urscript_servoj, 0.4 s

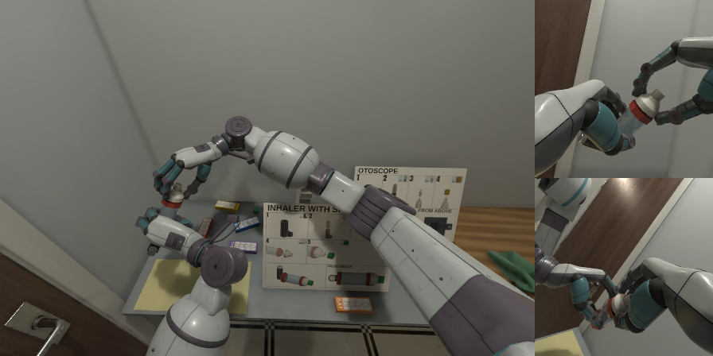R joints 73 13 -62 80 130 -74 -74, 562 233 334, -35 54 -77, -47 60 64, 42, tips 21 26 153, 34 88 155, 9 89 154. L joints 8 10 -26 130 100 93 -80, 524 270 270, 75 47 -47, 16 -81 -56, 40, tips 24 -25 153, 33 -86 154, 9 -85 155. Torso joints 550. Base. Camera 138 -4 737, 76 -3 -65, -5 -100 0
servoj([1.2664, 0.2241, -1.0837, 1.3898, 2.2670, -1.2869, -1.2965]) # right
rq_move(165) # right
set_thumb([0.021, 0.026, 0.153]) # right
set_index([0.034, 0.088, 0.155]) # right
set_middle([0.009, 0.089, 0.154]) # right
servoj([0.1427, 0.1772, -0.4562, 2.2718, 1.7450, 1.6147, -1.3910]) # left
rq_move(170) # left
set_thumb([0.024, -0.025, 0.153]) # left
set_index([0.033, -0.086, 0.154]) # left
set_middle([0.009, -0.085, 0.155]) # left
set_torso([0.550])
set_base([0.000, 0.000, 0.0000])

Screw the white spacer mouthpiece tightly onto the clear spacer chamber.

servoj([1.3419, 0.3988, -1.2469, 1.6654, 2.0599, -0.7996, -0.6273]) # right
rq_move(202) # right
set_thumb([0.025, 0.064, 0.141]) # right
set_index([0.031, 0.067, 0.149]) # right
set_middle([0.008, 0.071, 0.148]) # right
servoj([0.1423, 0.1781, -0.4535, 2.2725, 1.7484, 1.6140, -1.3900]) # left
rq_move(201) # left
set_thumb([0.027, -0.064, 0.141]) # left
set_index([0.031, -0.066, 0.149]) # left
set_middle([0.008, -0.066, 0.147]) # left
set_base([0.000, 0.000, -0.0002])
